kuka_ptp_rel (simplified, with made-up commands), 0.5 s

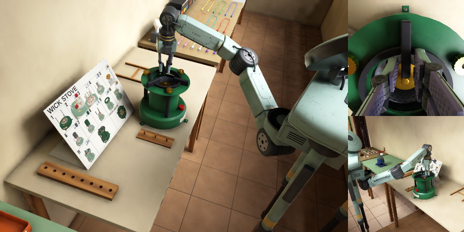R joints 42 110 -78 65 -76 109 69, 814 -77 246, 0 0 -100, -67 -74 0, 21. Torso joints 617. Base. Camera 175 835 959, 38 -63 -67, -80 -59 10

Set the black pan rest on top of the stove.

PTP_REL {A1 2.98, A2 3.50, A3 3.53, A4 3.84, A5 3.87, A6 3.13, A7 3.15}
GRIP(59.2)
